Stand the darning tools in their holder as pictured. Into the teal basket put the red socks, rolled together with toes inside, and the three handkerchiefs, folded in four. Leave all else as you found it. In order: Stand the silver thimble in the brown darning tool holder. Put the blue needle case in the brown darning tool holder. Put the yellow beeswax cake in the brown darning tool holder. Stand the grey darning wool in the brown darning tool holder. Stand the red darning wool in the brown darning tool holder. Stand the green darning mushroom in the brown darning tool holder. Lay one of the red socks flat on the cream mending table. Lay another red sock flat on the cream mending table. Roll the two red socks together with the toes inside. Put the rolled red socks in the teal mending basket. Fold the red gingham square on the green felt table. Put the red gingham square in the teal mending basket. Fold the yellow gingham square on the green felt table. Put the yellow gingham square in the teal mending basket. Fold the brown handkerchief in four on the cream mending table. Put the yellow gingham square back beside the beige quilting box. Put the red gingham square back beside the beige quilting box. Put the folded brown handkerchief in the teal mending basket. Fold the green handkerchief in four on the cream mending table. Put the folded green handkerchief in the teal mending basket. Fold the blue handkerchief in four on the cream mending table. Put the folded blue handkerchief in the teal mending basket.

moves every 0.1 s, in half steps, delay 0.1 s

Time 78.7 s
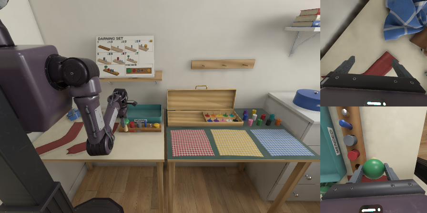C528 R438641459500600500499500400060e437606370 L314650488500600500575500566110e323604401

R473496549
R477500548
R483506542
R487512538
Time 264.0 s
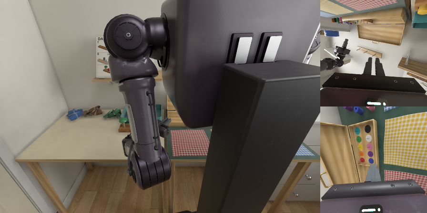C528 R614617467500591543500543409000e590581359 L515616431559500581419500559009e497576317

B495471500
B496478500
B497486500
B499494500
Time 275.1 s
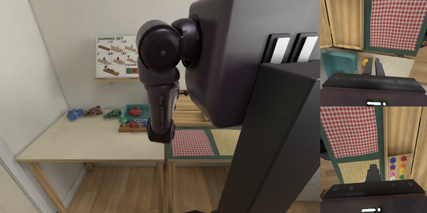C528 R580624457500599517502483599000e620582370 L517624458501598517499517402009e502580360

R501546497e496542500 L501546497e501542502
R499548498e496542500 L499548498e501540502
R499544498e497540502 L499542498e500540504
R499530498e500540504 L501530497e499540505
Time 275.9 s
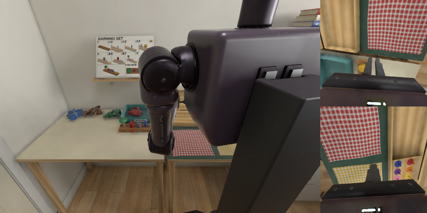C528 R580637457500599517502483599000e621596370 L517637458500598518499518402009e502595360

hold
R497512506498498501526 L501510506498500501517
R493524516496498500500 L504522514496500500500
R491532524493500500500 L505532520493500500500
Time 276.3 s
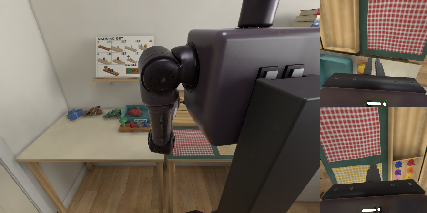C528 R579639458500599516501484599000e619596370 L517639459500599516499516401009e502594361

R490536527493500500500 L505538525493498500500
R490542527493498500500 L505542525491498501500
R491546524493498500500 L506546522491498501500
R490548522491498501500 L507548519493498500500
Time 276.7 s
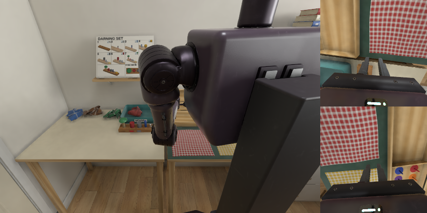C528 R577648465500600510500490600025e612596375 L518648465500600509500509400026e505592369

R492548521491498501500 L506548518493500500500
R494548517493498500500 L504548514493500500500e503480545
R495546512494498501500 L502546511493498500500e497480541
R496540505494500501500 L499540503493498500500e498482536
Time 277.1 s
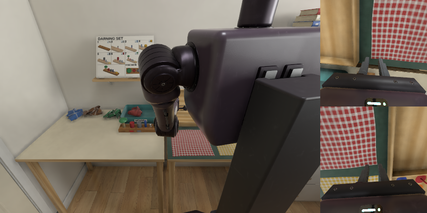C528 R576659469500600503499497600026e605594382 L520659469500600503500503400026e508588378

R497534499496500500500 L502530499496500500500e501484530
R499524498 L501522497
R501514497 L501514497500500500500
R501508497 L501510497
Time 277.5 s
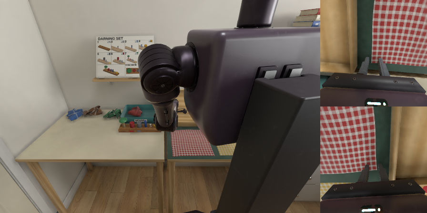C528 R575666470500600500498500600026e602593385 L520666470500600500501500400026e507586383

R501506497 L499504498
hold
hold
L499500498
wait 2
R502504499 L499502498
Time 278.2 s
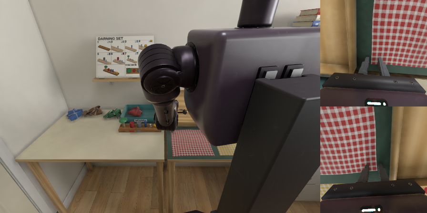C528 R575667470499600500498500600026e601593385 L520667470500600500501500400026e508585384

hold
hold
R501504495500500500492 L499502494500500500491
R501504490500500500483 L498502489500500500483
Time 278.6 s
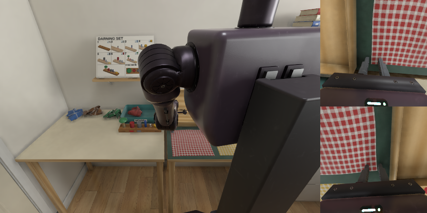C528 R575667470499600500498500600026e601593385 L520667470500600500501500400026e508585384

R502504487 L499502487
R500504484500500500475 L500502484500500500474
R500504481 L500502484
R502504487 L499502487
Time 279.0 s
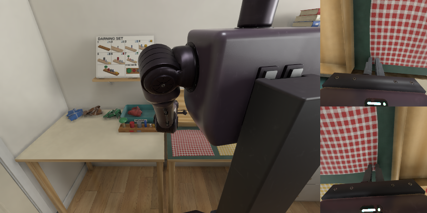C528 R575667468499600500498500600002e602594384 L520667468500600500501500400001e507586382

R502504492
R502504492499500498500
hold
hold
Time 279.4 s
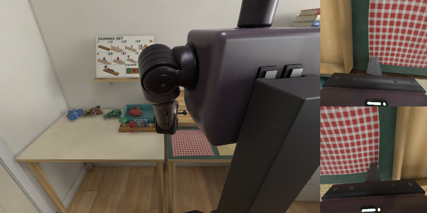C528 R575667467500600501498499600000e602594382 L520667467500600500501500400000e507587380

hold
R501504495
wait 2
R501500495500500500514 L500500493498500501514
R501498495500500500533 L500496493498500501533
R501492495 L500490496500500500500
R500484493500500500540 L500484496502500499540
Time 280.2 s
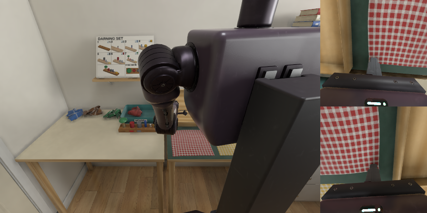C528 R575667467500600501498499600000e602594382 L520667466500600499501499400000e507587380

R500478484500500500540 L500480484500500500540
R502478471499500498540 L499478470500500500540
R502482457500500500536 L500482456500500500533
R502488445 L502486445
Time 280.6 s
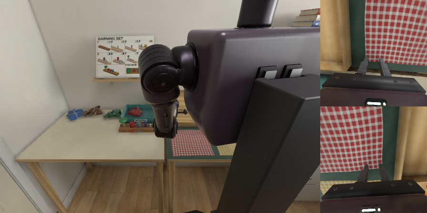C528 R575663464500600500498500600036e604595379 L520663463500600500501500400039e506590375

R503492438 L503490438
R503494438 L502496436
R502502441 L501502439
R502508445 L500508442
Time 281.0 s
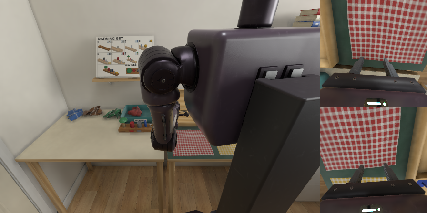C528 R576661451499600501499499600058e609596368 L520661451500600500501500400058e505594362

R501516455 L501516455
R502520468 L501522469
R501520483 L500520484
R499516494 L500516496
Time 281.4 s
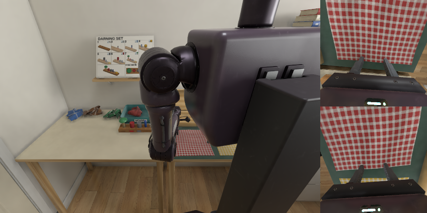C528 R576664442500600501498499600058e612596360 L521664441500600500501500400058e503596353

R499512498 L499512498
R500508500e487500505 L501506497
L501502497
hold
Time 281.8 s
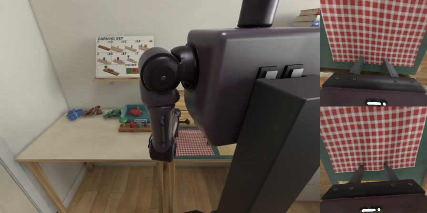C528 R576667441499600500498500600058e611596360 L521667440500600500501500400058e503596353

hold
R502504499500500500490 L499502498500500500490
hold
hold
L500502500500500500491
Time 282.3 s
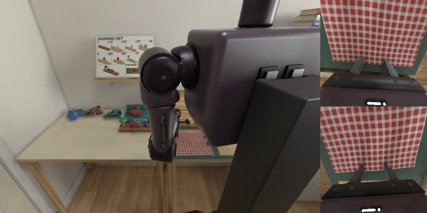C528 R576667441499600500499500600058e610596360 L520667440500600500501500400053e503596353

hold
R501502497500500500495
L501502497
hold
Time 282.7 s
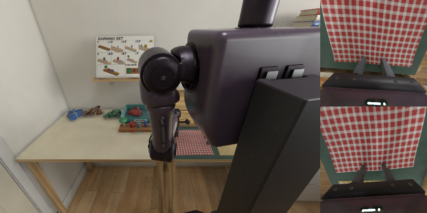C528 R576667441499600500498500600046e610596360 L520667440500600500501500400044e503596353

hold
R501504497500500500490 L501502497500500500490
hold
R502502499500500500497
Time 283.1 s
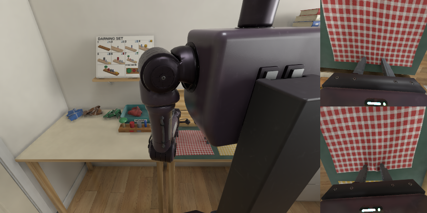C528 R576667441499600500498500600037e610596360 L520667440500600500501500400044e503596353

hold
R502504499500500500490 L500502500500500500490
L500502500500500500490
R502504496499500498497 L501502497500500500497
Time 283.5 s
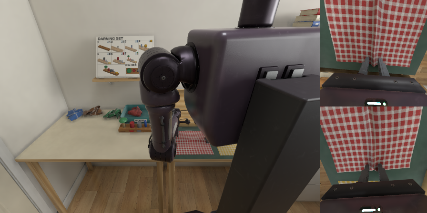C528 R576667441499600500498500600025e610596360 L521667441500600500501500400025e503596353

hold
hold
R502504496500500500490 L499502498500500500490
L499502498500500500490
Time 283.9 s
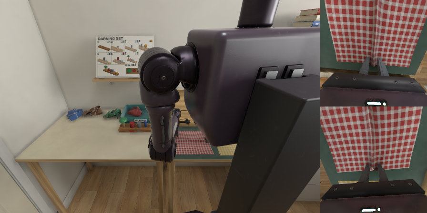C528 R576667441500600500498500600016e610596360 L521667440500600500501500400016e503596353

R501504497500500500497 L501502497500500500497
hold
R501502497500500500494 L499502498500500500494
R501502497500500500494 L499502498500500500494
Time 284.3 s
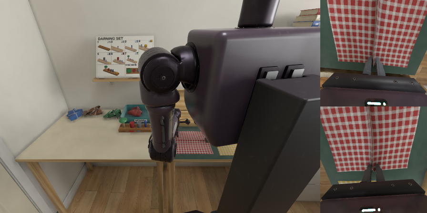C528 R576667441500600500498500600005e610596360 L521667440500600500501500400004e503596353

hold
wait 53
R502498499 L499496498
R502490499 L497488499
R503478501500500500495 L498476501
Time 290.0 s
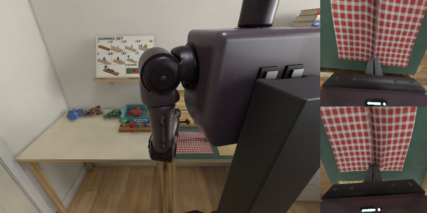C528 R576667441500600500498500600002e611596360 L521667440500600500501500400002e503596353

R502466503 L499466503
R501454509504502500500 L499454510503500501500
R501446518507502500500 L499446517507500500500
R501442525509500499500 L499442526510500501500
